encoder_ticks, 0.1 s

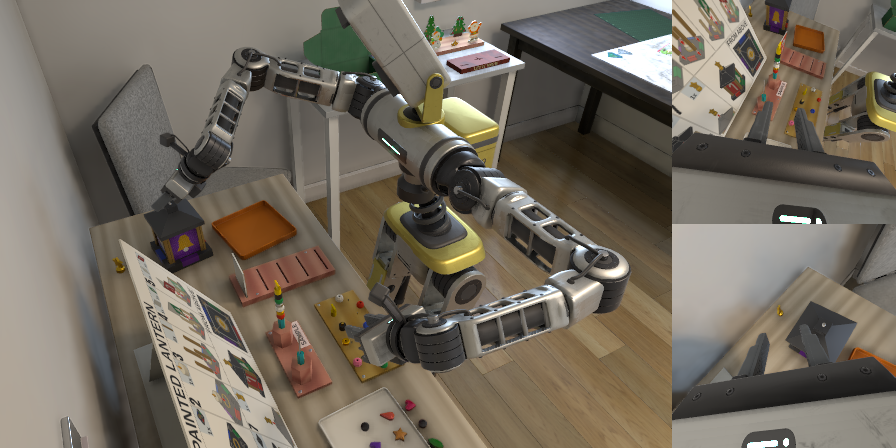R joints 110 29 -113 91 -118 85 103, 590 -218 238, 55 -45 -71, -63 -78 0, 44. L joints 21 95 -20 97 -32 77 -81, 377 344 262, 14 -80 -58, -99 -16 0, 32. Torso joints 469. Base. Camera 689 878 1003, -34 -69 -64, -89 46 -1
3296,2380,768,3086,709,3019,3217,44,2282,3129,1817,3157,1688,2929,1122,32,469,0,0,2048

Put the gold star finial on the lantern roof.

3297,2388,767,3090,708,3019,3217,44,2284,3151,1798,3164,1705,2916,1106,32,469,-1,0,2056
